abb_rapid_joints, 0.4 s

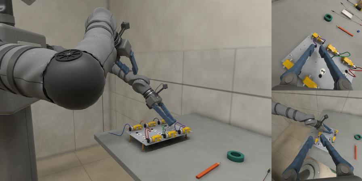R joints 78 32 -60 127 -135 83 8, 471 59 353, 39 68 -61, 87 -50 0, 26. L joints 84 46 -107 95 -127 32 29, 677 160 87, 57 -42 -71, -52 -85 8, 18. Camera 441 -742 402, 6 98 -17, 100 -7 0
T_ROB_R: MoveAbsJ [78.2,32.3,-60.4,127.0,-135.0,82.6,8.3], vmax, fine, tool0;
T_ROB_R: g_MoveTo 26.0;
T_ROB_L: MoveAbsJ [84.5,46.1,-106.6,95.1,-126.8,31.9,29.1], vmax, fine, tool0;
T_ROB_L: g_MoveTo 17.8;

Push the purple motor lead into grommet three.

T_ROB_L: MoveAbsJ [79.8,43.4,-102.0,94.1,-140.0,38.8,44.1], vmax, fine, tool0;
T_ROB_L: g_MoveTo 14.8;
